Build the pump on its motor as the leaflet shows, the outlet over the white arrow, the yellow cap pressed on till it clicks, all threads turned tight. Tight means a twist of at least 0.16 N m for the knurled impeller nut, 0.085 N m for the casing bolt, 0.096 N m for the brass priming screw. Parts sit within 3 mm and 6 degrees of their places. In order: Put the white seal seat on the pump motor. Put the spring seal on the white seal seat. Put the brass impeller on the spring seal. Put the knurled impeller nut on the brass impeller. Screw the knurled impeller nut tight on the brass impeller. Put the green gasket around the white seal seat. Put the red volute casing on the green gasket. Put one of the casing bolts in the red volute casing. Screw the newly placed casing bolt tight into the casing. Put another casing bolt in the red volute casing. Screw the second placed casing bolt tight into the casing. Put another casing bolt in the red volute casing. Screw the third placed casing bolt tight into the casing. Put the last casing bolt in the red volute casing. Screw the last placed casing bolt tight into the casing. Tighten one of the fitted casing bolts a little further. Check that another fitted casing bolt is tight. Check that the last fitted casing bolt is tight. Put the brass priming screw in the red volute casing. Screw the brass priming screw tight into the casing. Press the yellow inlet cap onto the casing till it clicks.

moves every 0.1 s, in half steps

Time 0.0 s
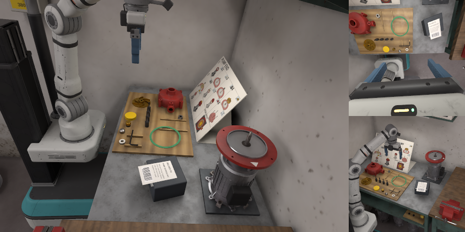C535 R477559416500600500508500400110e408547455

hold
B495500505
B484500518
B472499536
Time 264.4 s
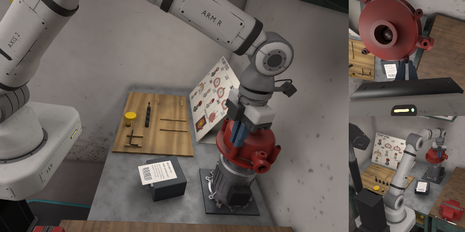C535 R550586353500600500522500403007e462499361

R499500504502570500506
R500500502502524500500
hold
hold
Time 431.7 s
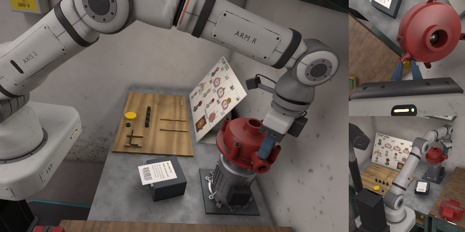C535 R566585345499600501566500575021e475513356

hold
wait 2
R500498500500548500500
R500498500500596500500
R500498502500612500500
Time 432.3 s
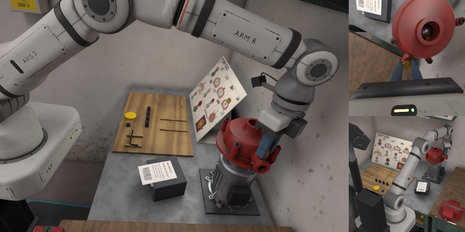C535 R565585345499600501588500548021e475513356

R500498502500612500500
R500498502500614500500
R502498502500614502500
R502498502500614502500
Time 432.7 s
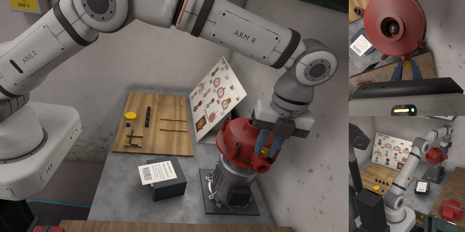C535 R565585345499600501594501466021e475513356

R502498502500614500500
R502498500500614500500
R502498500500614500500
R502498500500614500500
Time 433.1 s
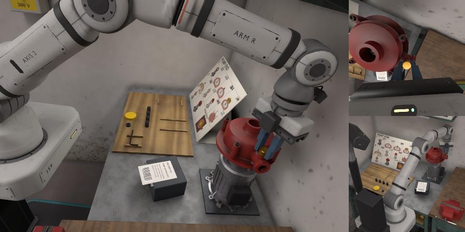C535 R565585345499600501537501407021e475513356

R504498501500614500500
R504498501500614500500
R504498499500614500500
R502498498500614500500
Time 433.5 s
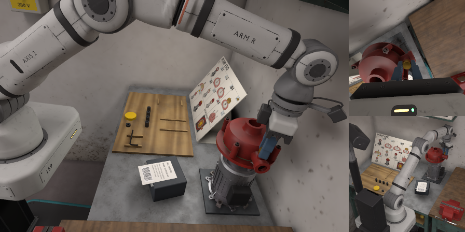C535 R565585345499600501454501411021e475513356

R502498498498614500500
R502498498498614500500
R502498498500614500500
R502498498500614500500
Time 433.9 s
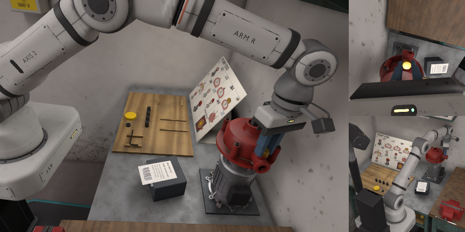C535 R565585345500600501403500476021e475513356

R502498498498614502500
R500498498500614502500
R500498498500614500500
R500498498500614500500
